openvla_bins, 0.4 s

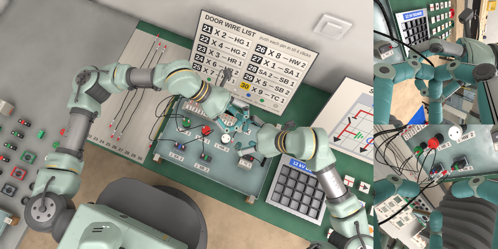R 176 45 956, -54 -1 84, 3 100 3, 44, tips 0 -30 133, 26 15 132, -26 15 133. L 165 -11 898, 78 47 42, 61 -39 -69, 0, tips 0 5 133, 7 -5 134, -9 -6 130. Base. Camera 1196, 0 -27 -96

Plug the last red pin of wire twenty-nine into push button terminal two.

128 128 128 128 128 128 78 128 128 128 128 128 128 128 128 128 128 128 128 128 128 128 1 128 128 128 128 128 128 128 128 128 128 128 128
